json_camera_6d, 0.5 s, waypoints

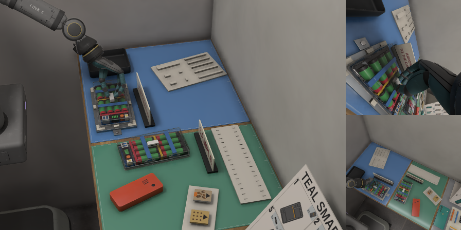R -180 -64 1577, -1 98 21, 98 -3 17, 10, tips 13 27 104, 18 49 106, 3 49 105. Base. Camera 1043, 1 -75 -66
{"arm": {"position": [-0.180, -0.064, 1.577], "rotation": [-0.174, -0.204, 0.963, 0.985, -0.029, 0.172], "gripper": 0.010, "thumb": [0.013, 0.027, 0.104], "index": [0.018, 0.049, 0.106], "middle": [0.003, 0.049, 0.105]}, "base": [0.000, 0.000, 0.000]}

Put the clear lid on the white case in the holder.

{"arm": {"position": [-0.180, -0.062, 1.579], "rotation": [-0.174, -0.205, 0.963, 0.985, -0.028, 0.172], "gripper": 0.015, "thumb": [0.012, 0.023, 0.105], "index": [0.018, 0.053, 0.106], "middle": [0.004, 0.052, 0.105]}, "base": [0.000, 0.000, 0.000]}
